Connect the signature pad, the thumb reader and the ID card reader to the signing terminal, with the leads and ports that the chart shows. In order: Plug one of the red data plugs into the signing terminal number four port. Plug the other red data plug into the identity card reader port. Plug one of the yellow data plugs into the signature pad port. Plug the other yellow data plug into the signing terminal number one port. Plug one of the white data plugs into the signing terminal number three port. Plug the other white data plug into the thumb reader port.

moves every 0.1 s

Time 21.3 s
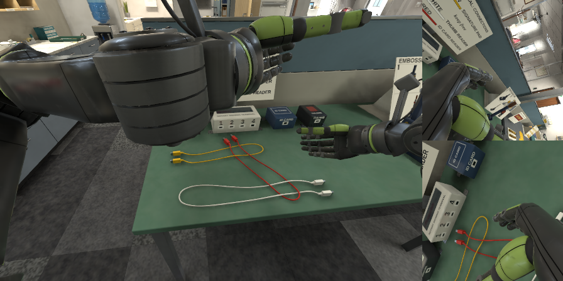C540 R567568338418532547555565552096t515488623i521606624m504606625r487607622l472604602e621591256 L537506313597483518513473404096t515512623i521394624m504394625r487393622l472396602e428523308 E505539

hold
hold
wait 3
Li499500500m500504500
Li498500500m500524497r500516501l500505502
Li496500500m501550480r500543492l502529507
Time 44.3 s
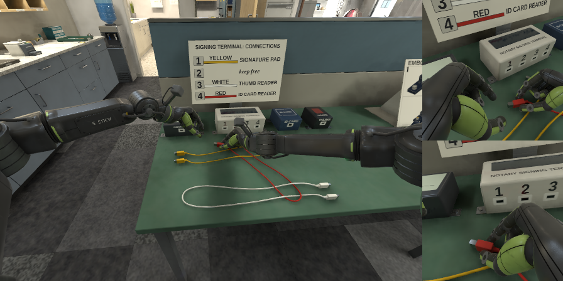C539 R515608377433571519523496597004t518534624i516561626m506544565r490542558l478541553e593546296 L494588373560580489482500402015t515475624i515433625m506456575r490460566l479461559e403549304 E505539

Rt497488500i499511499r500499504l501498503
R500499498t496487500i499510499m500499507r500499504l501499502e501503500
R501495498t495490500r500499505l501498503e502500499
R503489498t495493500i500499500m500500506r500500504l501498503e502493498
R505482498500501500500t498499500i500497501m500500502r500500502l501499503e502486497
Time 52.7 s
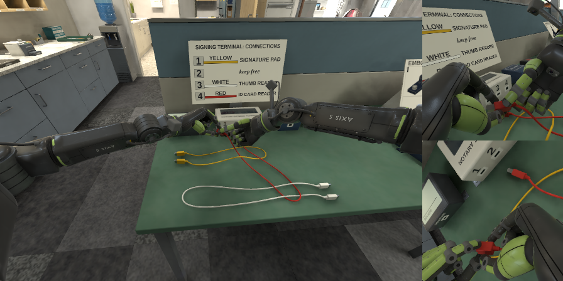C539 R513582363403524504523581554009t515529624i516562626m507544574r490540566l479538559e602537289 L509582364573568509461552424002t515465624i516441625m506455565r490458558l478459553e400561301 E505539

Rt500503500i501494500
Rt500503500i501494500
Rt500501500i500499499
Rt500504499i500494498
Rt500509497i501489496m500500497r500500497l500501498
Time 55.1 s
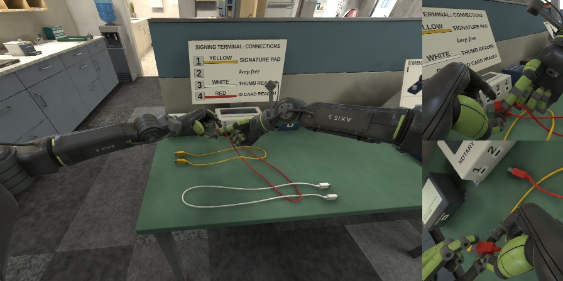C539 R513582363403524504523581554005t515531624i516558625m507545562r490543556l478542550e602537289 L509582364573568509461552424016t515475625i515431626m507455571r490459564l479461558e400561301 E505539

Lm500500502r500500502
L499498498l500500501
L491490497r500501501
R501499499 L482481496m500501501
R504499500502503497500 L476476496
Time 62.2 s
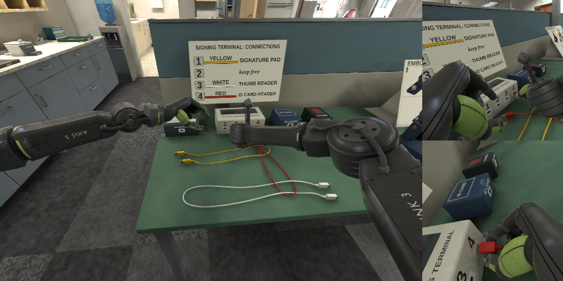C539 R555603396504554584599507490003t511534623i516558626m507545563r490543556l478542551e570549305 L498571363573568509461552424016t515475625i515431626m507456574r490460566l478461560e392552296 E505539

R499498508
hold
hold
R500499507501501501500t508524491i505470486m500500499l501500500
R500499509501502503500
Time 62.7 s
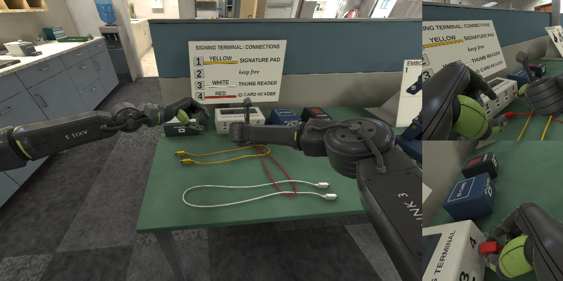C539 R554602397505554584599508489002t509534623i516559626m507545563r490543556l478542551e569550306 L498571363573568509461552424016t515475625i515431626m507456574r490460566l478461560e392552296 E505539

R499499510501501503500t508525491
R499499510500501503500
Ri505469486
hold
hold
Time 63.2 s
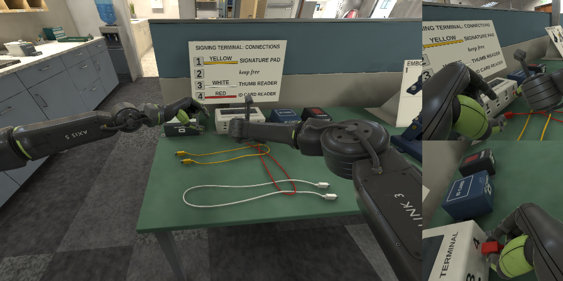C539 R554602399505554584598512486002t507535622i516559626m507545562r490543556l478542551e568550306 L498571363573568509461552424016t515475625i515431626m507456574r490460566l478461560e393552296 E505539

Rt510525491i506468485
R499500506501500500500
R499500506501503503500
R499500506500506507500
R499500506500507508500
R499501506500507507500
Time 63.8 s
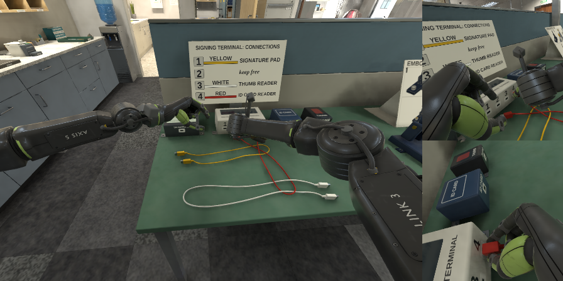C539 R554602399508555583596520478001t505536622i516559626m507545562r490543556l478542551e566551306 L498571363573568509461552424016t515475625i515431626m507456574r490460566l478461560e393552296 E505539

R499501506500505505500
R499501505
hold
R499501505501499500500
hold
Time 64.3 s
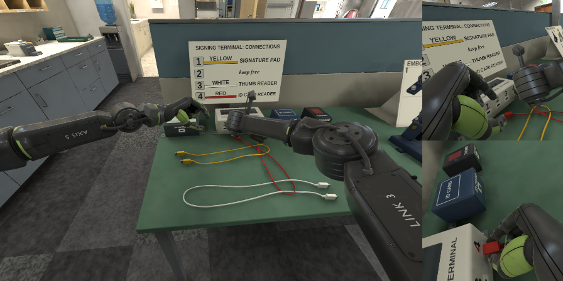C539 R554602399509555583594523474001t505536622i516559626m507545562r490543556l478542551e564552306 L498571363573568509461552424016t515475625i515431626m507456574r490460566l478461560e392552296 E505539

R499501504t513522493i506470487
R500501500t512517495i505475490
R500501496t511515496i504477491
R500501496t511510498i503484494m500500502r500499502l500499501
Rt509500500i500498497m499498507r500499503l501497503
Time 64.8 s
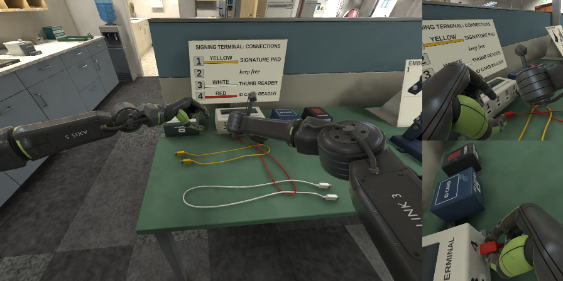C540 R554602397509555583594523474002t508534623i518559627m507545564r490543557l478541552e566551305 L498572363573568509461552424016t515475625i515431626m507456574r490460566l478461560e393552295 E505539

Rt507493501i497506498m499500508r500498508l501498507
R500499498t507493501i497508499m500498508r500498508 L501499499
R500497495t506494501i498507500r500499506l500500504 L503504502498498501500
R500494494t504492501i498506500m500499503l500500502 L505509506494496502500
R501490490i500503500r500500501 L507514511490495503500
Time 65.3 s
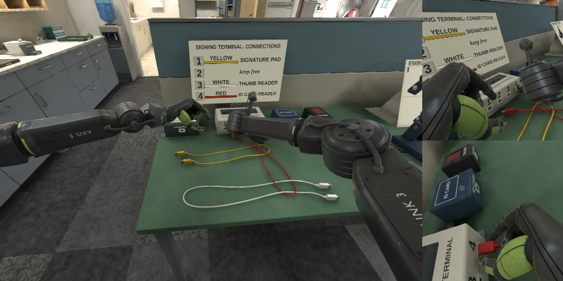C540 R554601395509555583594523474016t517525624i515568625m506543573r490541566l478539559e568550305 L499575365571570507463546419016t515475625i515431626m507456574r490460566l478461560e394549297 E505539

R500484486t499498500i500501500 L508520515488493504500
R499476483500499500500t498501500 L509521516487492505500
R499471481500497499500 L508521517487492505500
R499478486499492497500 L508522517487492504500
R499490492499487496500 L508523517486492504500
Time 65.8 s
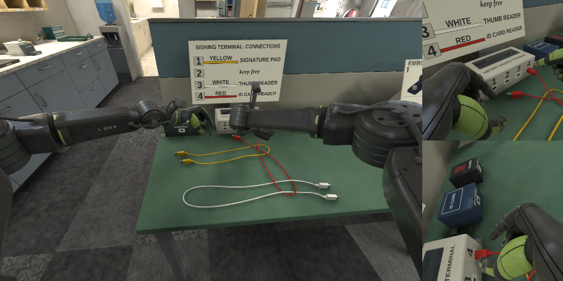C539 R553590388503555583596520483016t515525624i515569625m506543574r490540566l479539559e576540302 L503587375565576498473521406016t515475625i515431626m507456574r490460566l478461560e404548305 E505539

R499497496499484496500 L508522517486492505500
R499499498498483495500 L508520516487492505500
R499498498498483495500 L507516513490493504500
R499498497499483495500 L505512509493495503500
R499499497499482495500 L502506504
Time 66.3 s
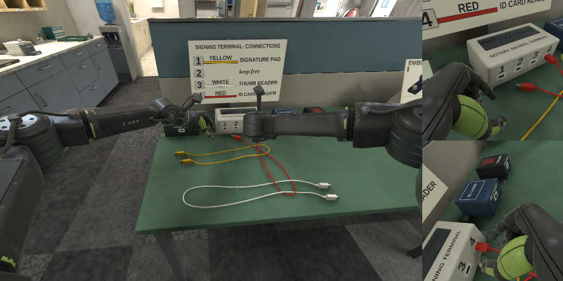C540 R551590386482558579598511514016t515525624i515569625m506543574r490540566l479539559e586536298 L506597382560579490483500401016t515475625i515431626m507456574r490460566l478461560e416549311 E505539

R498499497498482495500
R498498497498483495500
R498498498499483495500 L500498499500499500500
R499498499499483495500
R499499498498483495500 L501499498500500500500
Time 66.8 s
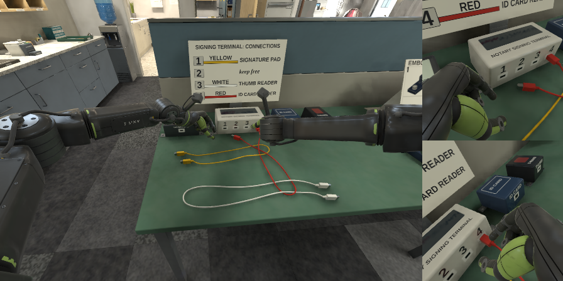C540 R549590385464564568589503545016t515525624i515569625m506543574r490540566l479539559e595534293 L506597382560580490484500401016t515475625i515431626m507456574r490460566l478461560e417549311 E505539

R498499498498483495500
R498498498499483495500e510495492 L500499499
R498498498499483495500
R498499498498483495500
R497504498498485495500e508504496
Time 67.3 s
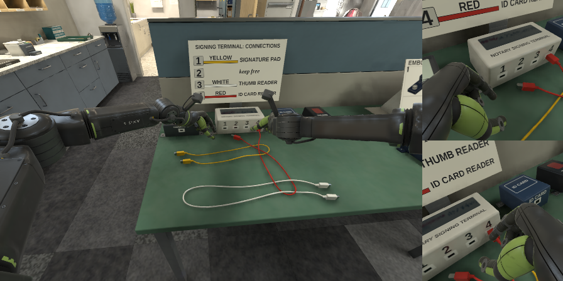C540 R547590384451570552570497571016t515525624i515569625m506543574r490540566l479539559e600532288 L506597382560580490484500401016t515475625i515431626m507456574r490460566l478461560e417549311 E505539

R494508496499487496500e509513498
R493514495500492498500e505515501
R492518494
R494512496
hold
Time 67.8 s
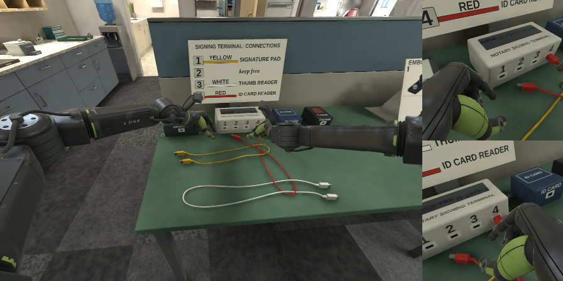C540 R544597382448571547563495578016t515525624i515569625m506543574r490540566l479539559e602538289 L506597382560580490484500401016t515475625i515431626m507456574r490460566l478461560e417549311 E505539

hold
hold
R494504502500498500500
R488509505499495500500
R486511506499495500500
R486511506500495500500
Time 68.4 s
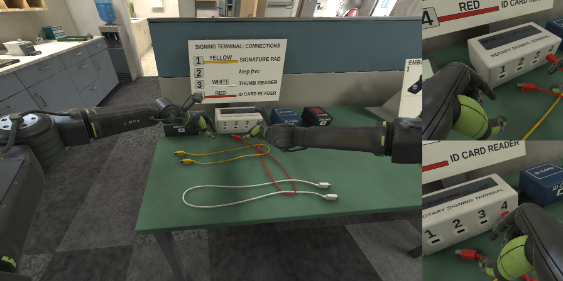C540 R540600384445572543559496581016t515525624i515569625m506543574r490540566l479539559e600540291 L506597382560580490484500401016t515475625i515431626m507456574r490460566l478461560e417549311 E505539

R486510506500495500500
R489509506500496500500
R491508504
R493506503t500505500i500495500
R494505503
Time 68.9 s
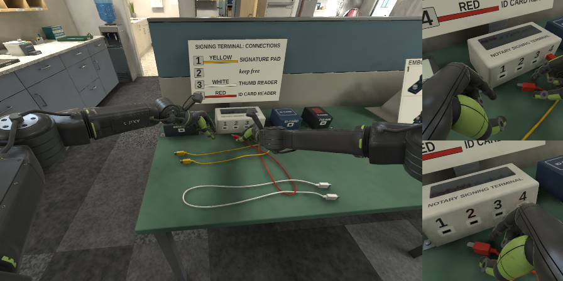C540 R534606387443572540554496584014t515526624i515568625m506543574r490540566l479539559e595544295 L506597382560580490484500401016t515475625i515431626m507456574r490460566l478461560e417549311 E505539

R496504502t500505500i500495500
R498502501t500505500i500495500
Rt500504500i501495500
Rt500504500i501495500
R500500499t499505500i500495500
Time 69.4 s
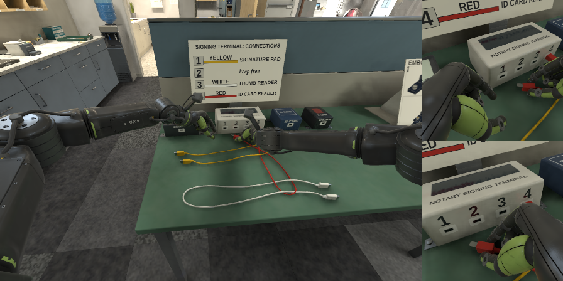C539 R532607388443572540554496584003t516533625i516560626m506543574r490540566l479539559e594545296 L506597382560580490484500401016t515475625i515431626m507456574r490460566l478461560e417549311 E505539

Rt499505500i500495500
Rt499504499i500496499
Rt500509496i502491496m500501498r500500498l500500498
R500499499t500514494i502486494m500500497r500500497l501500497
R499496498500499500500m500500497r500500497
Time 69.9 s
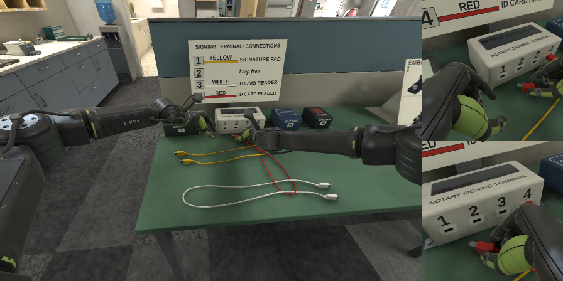C540 R532607388443572540554496584001t516535624i516558625m506544572r490540564l479539557e594545296 L506597382560580490484500401016t515475625i515431626m507456574r490460566l478461560e417549311 E505539

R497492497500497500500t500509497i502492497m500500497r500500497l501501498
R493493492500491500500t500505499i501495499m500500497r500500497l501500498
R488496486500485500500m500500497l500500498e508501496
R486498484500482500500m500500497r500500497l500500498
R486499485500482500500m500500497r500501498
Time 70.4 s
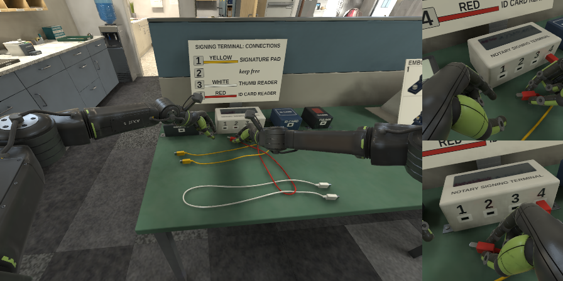C540 R527605382436572528536496593002t515534624i516558626m506544567r490540560l479540554e596544294 L506597382560580490484500401016t515475625i515431626m507456574r490460566l478461560e416549311 E505539

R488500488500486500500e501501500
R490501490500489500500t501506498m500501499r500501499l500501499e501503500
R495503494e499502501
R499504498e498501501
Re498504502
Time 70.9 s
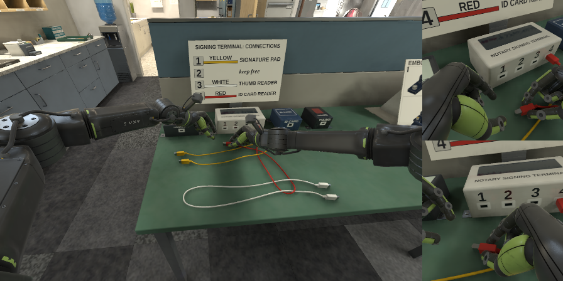C540 R523607378432572517520496598002t516535624i516558626m506545566r490541558l478541553e597544294 L506597382560580490484500401016t515475625i515431626m507456574r490460566l478461560e416549311 E505539

Rt501507498i501493497m500500499r500501499
R500502499t500508498i501491497l500501499
R500502499500500500500t500509497i501490496m500500498r500501498
Rt501511497i502489496
Rt501509498i502491497
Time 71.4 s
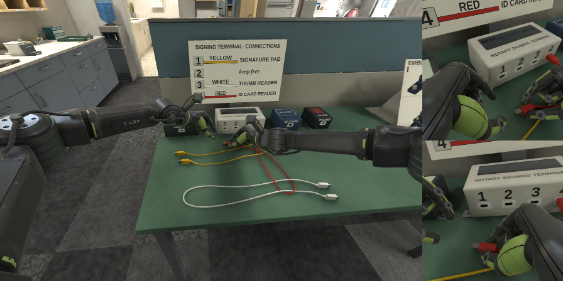C539 R523607379432571517520496598001t516535624i516558625m507545564r490543557l478542552e597545294 L506597382560580490484500401016t515475625i515431626m507456574r490460566l478461560e417549311 E505539

R500503499t500503499i500497499m500500501r500500501
R500504499t500499500i499501500
R500504499t499496500i499503500
Rt499495500i499505500
Rt498490501i499509500m500500502r500500502l500500502
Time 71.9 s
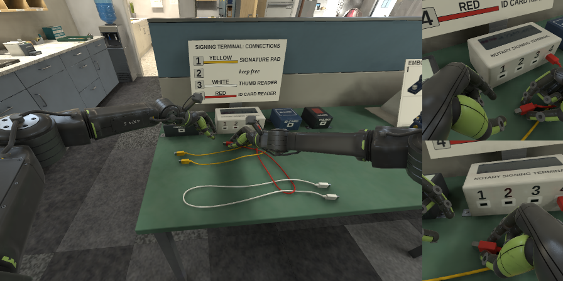C539 R523607379432571517520496598005t517533623i516562625m507545565r490542558l478542552e597546294 L506597382560580490484500401016t515475625i515431626m507456574r490460566l478461560e417549311 E505539

R500501498t497488501i499510500m500499507r499501504l501498505
R501497498t497488501i500509500r500498506l500499503
R503492498t496489500i500503500m500501504l501497504
R504485498t496493500i500498500m500500502r500500502l501498503
R505479498t500502500m500500502r500500502
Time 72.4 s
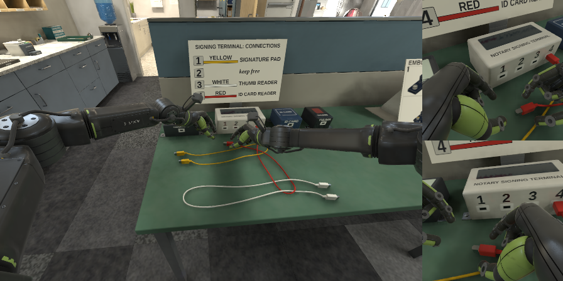C540 R524603378432572517520496598023t514519624i515570625m507544572r490541564l479538558e598542293 L506597382560580490484500401016t515475625i515431626m507456574r490460566l478461560e417549311 E505539

R505478498t501506500
R505479498m500500502l500501501
R504483498i500499500r500499501e493476497
R503487499e493481498
R501492499e496491499
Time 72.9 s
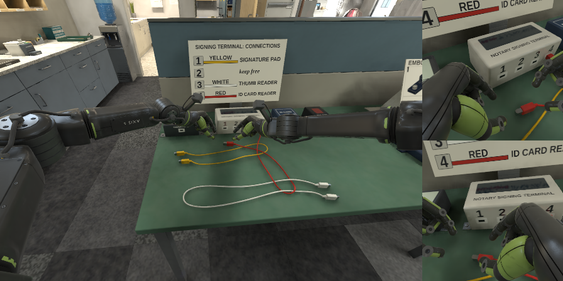C540 R527595378432572517521496598016t515525624i515568625m507544574r490540566l479539559e597531291 L506597382560580490484500401016t515475625i515431626m507456574r490460566l478461560e417549311 E505539

Re498497500
hold
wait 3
R499499499
hold
R499499499
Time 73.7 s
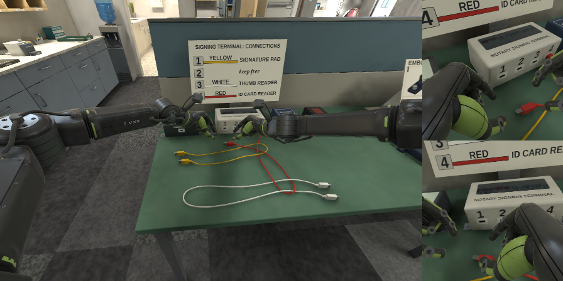C540 R526594378432572517520496598016t515525624i515568625m507544574r490540566l479539559e596530291 L506597382560580490484500401016t515475625i515431626m507456574r490460566l478461560e417549311 E505539

hold
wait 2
R502497496497501502500 L506499496500496500500
R505495495494502503500e492483498 L511499494500492500500e508485502
R506494495494502503500e486476498 L508498495500494500500e508488501
R507493496494503504500e483476498
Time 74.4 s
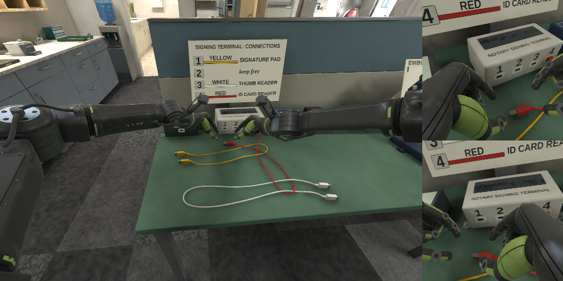C540 R528593376430570514523503597016t515525624i515568625m507544574r490540566l479539559e593525290 L509597381560579495491500400016t515475625i515431626m507456574r490460566l478461560e418545312 E505539

R507493499495505504500e500494497
R508494496494504503500e522516495
R511495491490503505500e529522492
R513491489487504507500e525519491
R513489490487505508500
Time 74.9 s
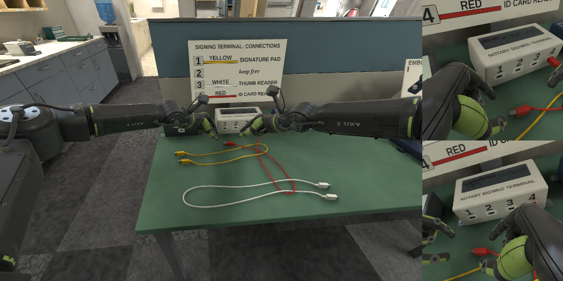C540 R533589374425565509529521593016t515525624i515568625m507544574r490540566l479539559e601528286 L509597381560580495492500400016t515475625i515431626m507456574r490460566l478461560e418544311 E505539

R513489491487506508500
R510491493490505506500
R507493494493503504500 L500499499
R504496496496501502500
R501498498498500501500
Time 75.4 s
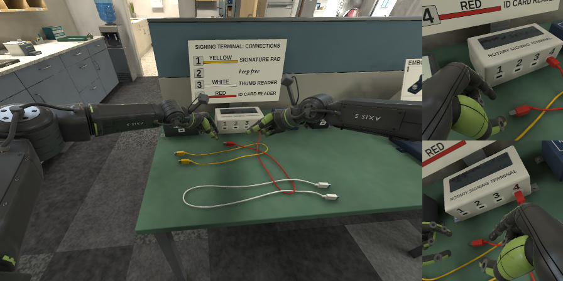C540 R538585370419558505533539586016t515525624i515568625m507544574r490540566l479539559e607531283 L509597381560580495492500400016t515475625i515431626m507456574r490460566l478461560e418544312 E505539

hold
hold
hold
hold
R499497498498502501500 L506504498
R499496496494503503500 L512510498
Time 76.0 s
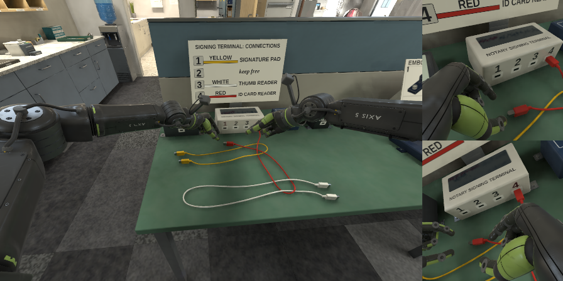C539 R537585370418557504534542584016t515525624i515568625m507544574r490540566l479539559e607531283 L511599380560580495491500400016t515475625i515431626m507456574r490460566l478461560e419545312 E505539

R498495494491504506500 L514513498
R498495493489506507500 L514511498
R498494491487506507500 L513510498501499500500
R497494491487506508500 L511510498
R497495491487506508500 L509508498
